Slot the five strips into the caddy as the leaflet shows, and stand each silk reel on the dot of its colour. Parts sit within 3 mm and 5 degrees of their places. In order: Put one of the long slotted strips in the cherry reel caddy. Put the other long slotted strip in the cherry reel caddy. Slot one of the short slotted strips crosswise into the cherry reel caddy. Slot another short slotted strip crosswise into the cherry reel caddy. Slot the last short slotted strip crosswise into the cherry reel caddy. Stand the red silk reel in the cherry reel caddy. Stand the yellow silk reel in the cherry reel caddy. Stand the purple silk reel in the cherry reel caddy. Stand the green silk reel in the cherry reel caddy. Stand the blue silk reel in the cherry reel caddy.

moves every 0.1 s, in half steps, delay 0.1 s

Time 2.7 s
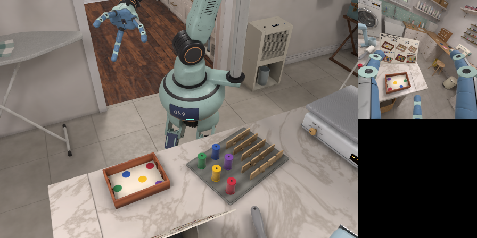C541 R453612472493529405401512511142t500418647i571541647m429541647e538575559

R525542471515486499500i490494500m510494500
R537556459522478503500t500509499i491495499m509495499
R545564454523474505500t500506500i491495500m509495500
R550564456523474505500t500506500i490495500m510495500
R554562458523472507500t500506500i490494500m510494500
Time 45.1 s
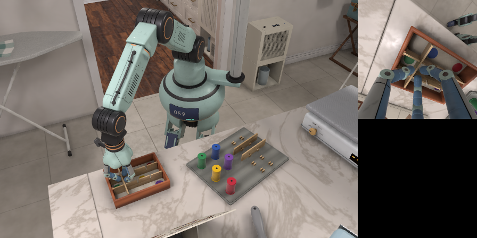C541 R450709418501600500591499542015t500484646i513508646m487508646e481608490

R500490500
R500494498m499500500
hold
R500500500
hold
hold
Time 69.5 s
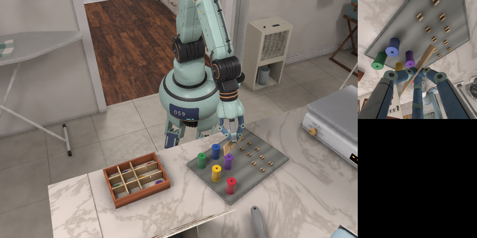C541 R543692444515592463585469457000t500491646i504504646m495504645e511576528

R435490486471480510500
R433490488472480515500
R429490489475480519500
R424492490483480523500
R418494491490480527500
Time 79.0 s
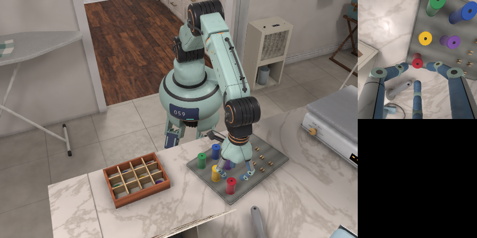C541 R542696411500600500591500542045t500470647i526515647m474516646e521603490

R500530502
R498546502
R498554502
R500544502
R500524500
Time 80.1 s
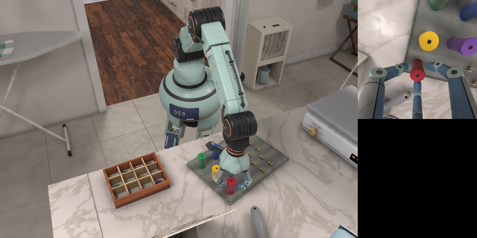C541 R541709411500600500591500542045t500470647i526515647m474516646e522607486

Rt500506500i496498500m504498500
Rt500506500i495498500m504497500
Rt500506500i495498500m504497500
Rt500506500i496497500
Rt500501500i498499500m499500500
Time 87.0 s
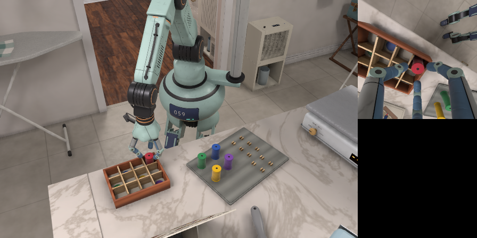C541 R472702440498600496592503540045t500469646i526515646m473515647e493588507

R551470490468502505500
R553478491464502505500
R553484491463500502500
R553488491465500501500
R553490489465500499500
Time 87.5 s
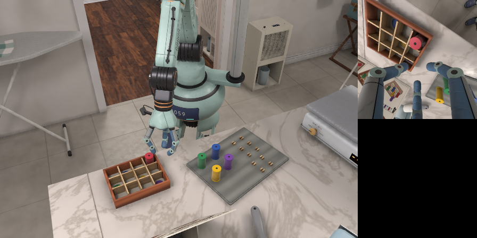C541 R487695436493593463592520535045t500469646i526515646m473515647e501579523

R558490488464498496500
R571488484473498492500
R584488481492498488500
R585492477509498488500
R574494477524498491500
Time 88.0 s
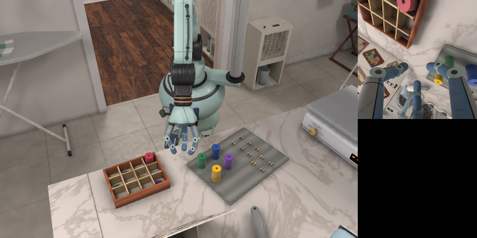C541 R504692432500585448593520532045t500469646i526515646m473515647e504577526

R561496480534498493500
R555498481536500495500
R553500483535500499500
R553502483535500501500
R550504484535500501500
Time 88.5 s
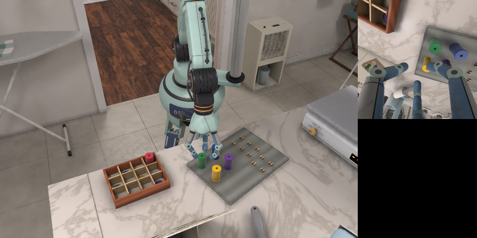C541 R521691427503597477593506536045t500469646i526515646m473515647e509582515

R544508485532500503500
R535512489524500503500
R522516492516500503500
R509514496508500502500
R502512498
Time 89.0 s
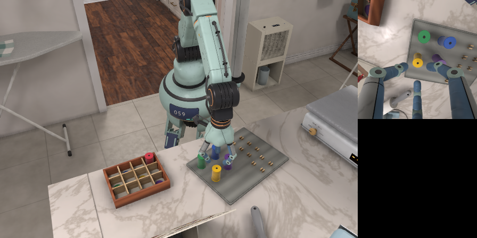C541 R530695425500600500593500536045t500469646i526515646m473515647e515592500

R500508500
R500506500
hold
hold
hold
R500516502
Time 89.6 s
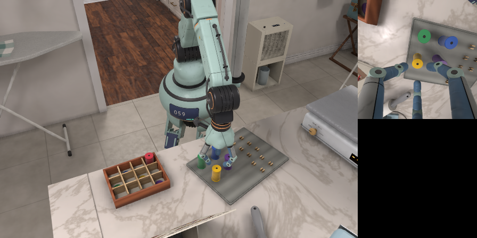C541 R530696425500600500593500537045t500469646i526515646m473515647e515592500

R500532502502500500500
R500548502
R500554500
R500544500
R500526500
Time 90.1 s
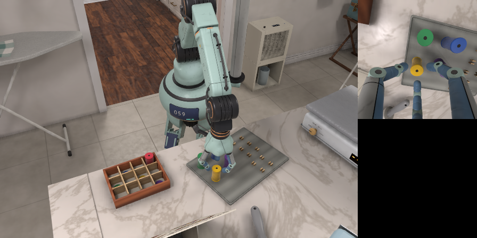C541 R530707425500600501593500537045t500469646i526515646m473515647e516596495

hold
hold
R500500500
hold
Rt500504500i496498500m505498500
hold
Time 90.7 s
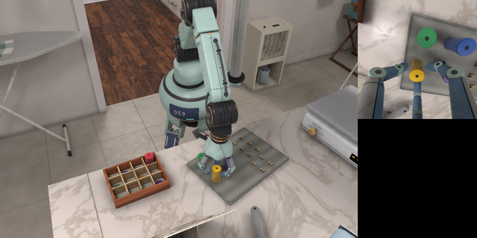C541 R530709425500600500593500537045t500470646i526515646m473515647e516597495

Rt500504500i496498500m504497500
Rt500504500i496498500m504497500
Rt500504500i496498500m504497500
Rt500504500i496498500m505498500
Rt500504500i496498500m505497500
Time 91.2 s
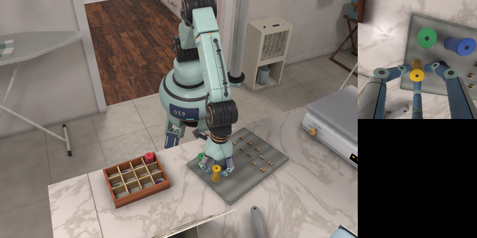C541 R530709425500600500593500537031t500476646i520512646m480511647e516597495

Rt500499500i499499500m501500499
Rt500507497i491494496m510494495
Rt500515493i481489489m520488488
R500498500t500522489i474485483m526485483
R500488500i475486484m525485484
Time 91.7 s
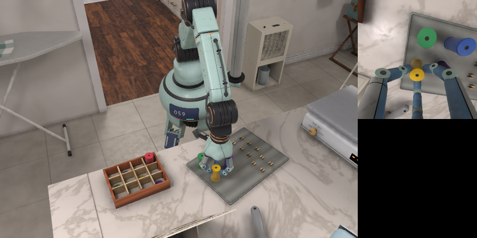C541 R530709425500600500593500537026t500478646i518510646m483510646e516597495

R498476500498500500500t500520490
R487466501490500498500
R475460503482502496500
R460464504475502495500
R448472505468502495500
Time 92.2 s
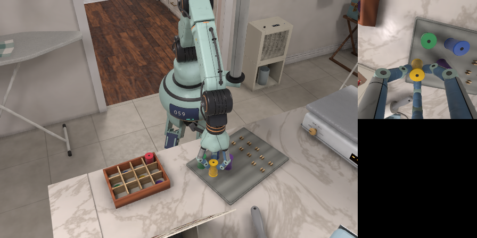C541 R527701425502600491593502536025t500479646i518511646m483510646e513592500

R444478504466502497500
R444482504465502499500
R444488502465502501500
R444490502465502503500
R438490505466504505500
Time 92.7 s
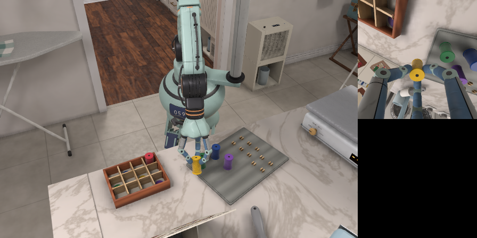C541 R510696425503590456594512532025t500479646i518511646m483510646e506581517

R427490505470506508500
R416490502488506510500
R410490499508506510500
R417492497523504507500
R431496496532504503500
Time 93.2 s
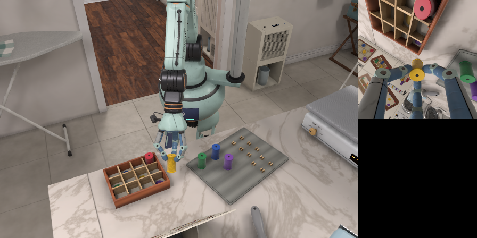C541 R490693425495586450594521527025t500479646i518511646m483510646e502580520

R440498495536504502500
R444498496537504500500
R444500496535502497500
R446502497534502495500
R449506497532502493500m524485485
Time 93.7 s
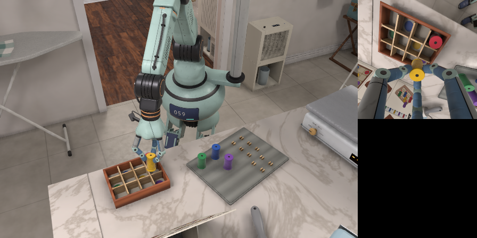C541 R473693425495598481595511530025t500479646i518510646m483510646e496585510

R458510497528502494500
R472514498519502496500
R484516499511500496500
R494514499506500499500
R498510500502500500500
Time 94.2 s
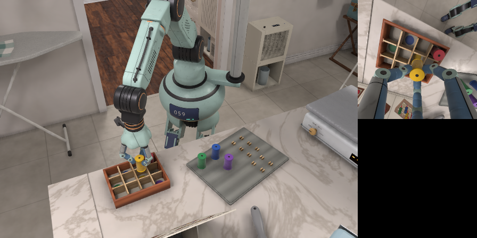C541 R465696425500600500596500530025t500479646i518511645m483510646e490595500

R500506500
R500504500
hold
hold
hold
R504508501502500502500
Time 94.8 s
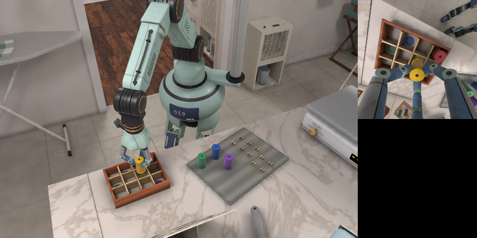C541 R465698425500600500596500530025t500479646i518511645m483510646e489596499

R504520499501500504500
R504534499
R500542500502500502500
R500540500
R500532500
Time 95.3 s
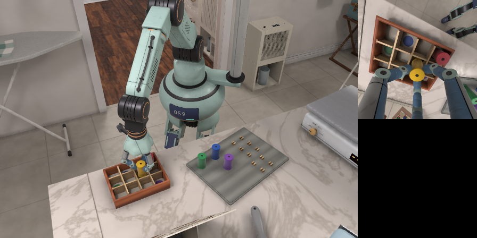C541 R466704425497600502596502530025t500479646i518511645m483510646e490598496

R500522500i476485485m523486486
R500512500
R500506500
hold
hold
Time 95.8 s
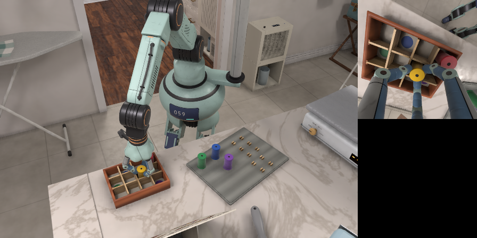C541 R466709425497600502596502530026t500478646i518510646m482510646e489600494

Rt500510496i487492494m512492494
Rt500499500i499500500m501500500
Rt500498500i502501500m498501500
Rt500496500i503502500m497502500
Rt500493500i506504500m493504500
Rt500492500i507504500m492505500
Rt500496501m491506501
Rm492505501
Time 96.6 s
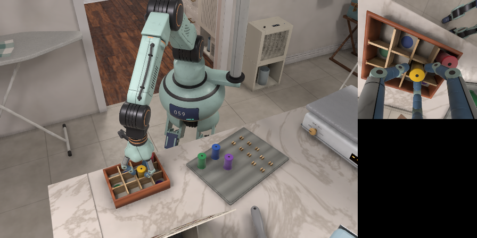C541 R466710425497600502596502530042t500469646i525515646m476513645e489600494

R500500500i501500501m493504502
hold
R500498500m500500501
Rm503498500
R500492500m504498500
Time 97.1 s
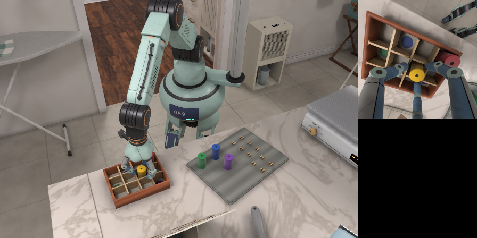C541 R466709425497600502596502530048t500469647i527515647m470517647e489600494

R500484500
R504472501496500499500
R512458503492500500500
R529454508483500504500
R551460511472498506500
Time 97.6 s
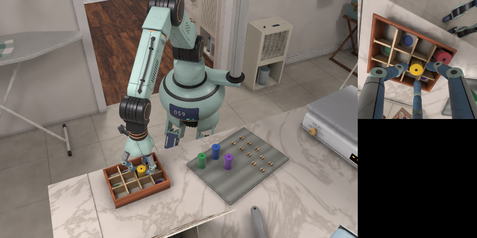C541 R467702425497600497596504529045t500469647i526515647m473516647e492593501

R565470514466498505500
R566480516465500503500
R568484515465498501500
R566486514465498501500
R570488515464498496500
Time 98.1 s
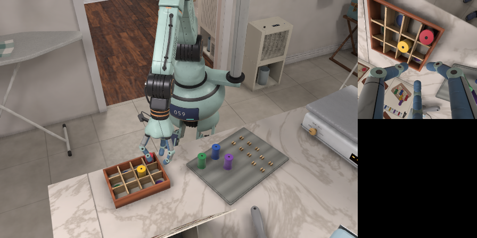C541 R483696428493595469595516528045t500469647i526515647m473516647e499583515

R576490516465496492500
R582490518473496490500
R595490516488496487500
R598492513509494488500
R592492511524494491500
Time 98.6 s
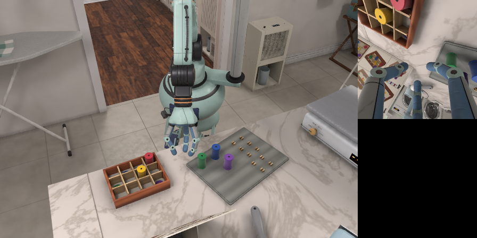C541 R507692432502584446595515526045t500470647i526515647m473516647e506577526

R582494509534496495500
R574496508537498498500
R570498507539498500500
R570500507538498502500
R568504506538498504500
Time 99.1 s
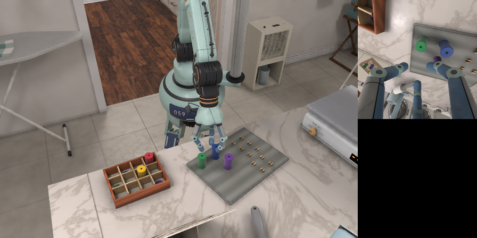C541 R527691435505596471595504531045t500470647i526515647m473516647e510579521

R562510505534498505500
R550512505525498505500
R534514503518500504500
R516514501510500502500
R506512499
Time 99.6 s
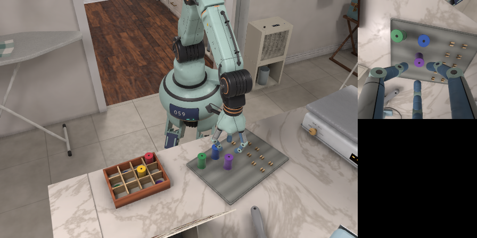C541 R542694438500600499595500532045t500470647i526515647m473516647e518586508

R500510500
R498506500
hold
R500502500
hold
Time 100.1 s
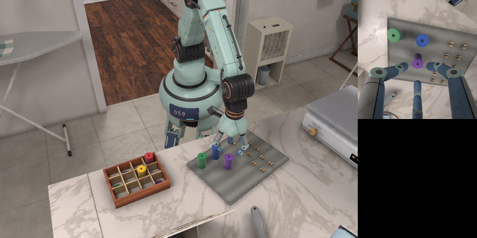C541 R542696438500600500595500533045t500470647i526515647m473516647e518587507

hold
hold
R500514502
R500530502
R502548500
